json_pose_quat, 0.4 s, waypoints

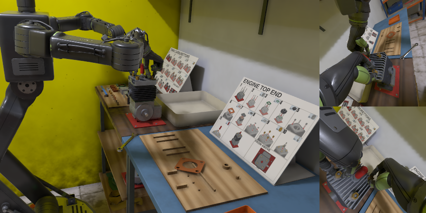R 530 -32 239, 5 8 -100, 92 38 8, 0, tips 15 36 124, 16 59 125, 7 44 70, -9 40 63, -21 39 56. L 460 41 239, 4 -15 -99, -57 81 -15, 0, tips 14 -37 124, 16 -60 125, 6 -44 72, -10 -40 64, -21 -39 57. Base. Camera 113 -1225 559, 34 87 -35, 94 -35 4
{"right": {"position": [0.530, -0.032, 0.239], "rotation": [0.001, -0.553, -0.832, -0.047], "gripper": 0.000, "thumb": [0.015, 0.036, 0.124], "index": [0.016, 0.059, 0.125], "middle": [0.007, 0.044, 0.070], "ring": [-0.009, 0.040, 0.063], "little": [-0.021, 0.039, 0.056]}, "left": {"position": [0.460, 0.041, 0.239], "rotation": [0.003, 0.298, -0.951, 0.079], "gripper": 0.000, "thumb": [0.014, -0.037, 0.124], "index": [0.016, -0.060, 0.125], "middle": [0.006, -0.044, 0.072], "ring": [-0.010, -0.040, 0.064], "little": [-0.021, -0.039, 0.057]}, "base": [0.000, 0.000, 0.000]}

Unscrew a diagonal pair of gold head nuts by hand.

{"right": {"position": [0.530, -0.033, 0.239], "rotation": [0.012, -0.314, -0.948, -0.041], "thumb": [0.016, 0.048, 0.120], "index": [0.018, 0.046, 0.121], "middle": [0.007, 0.044, 0.066], "ring": [-0.009, 0.040, 0.059], "little": [-0.021, 0.039, 0.054]}, "left": {"position": [0.459, 0.041, 0.239], "rotation": [-0.001, 0.545, -0.837, 0.051], "thumb": [0.017, -0.048, 0.121], "index": [0.017, -0.047, 0.121], "middle": [0.006, -0.044, 0.067], "ring": [-0.010, -0.040, 0.059], "little": [-0.021, -0.039, 0.054]}}
